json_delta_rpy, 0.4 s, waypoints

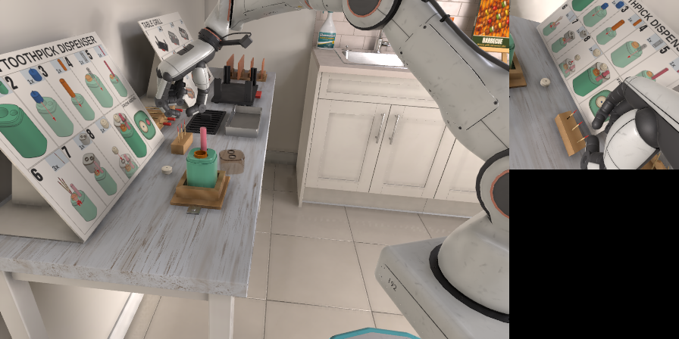R 475 -585 891, 4 1 -100, 97 26 4, 3, tips 24 49 154, 26 84 156, 9 62 105, -14 57 94, -30 56 85. Camera 544 266 1208, -27 -84 -48, -96 27 6

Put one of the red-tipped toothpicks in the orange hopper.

{"arm": {"position": {"x": -0.8, "y": 1.3, "z": -26.3}, "rotation": {"roll": 0.1, "pitch": 0.0, "yaw": 0.0}, "thumb": {"thumb_x": -0.1, "thumb_y": 0.1, "thumb_z": 0.1}, "index": {"index_x": -0.1, "index_y": 0.2, "index_z": 0.1}, "middle": {"middle_x": -0.1, "middle_y": 0.0, "middle_z": 0.4}, "ring": {"ring_x": -0.1, "ring_y": 0.0, "ring_z": 0.1}, "little": {"little_x": 0.4, "little_y": 0.0, "little_z": 0.2}}}
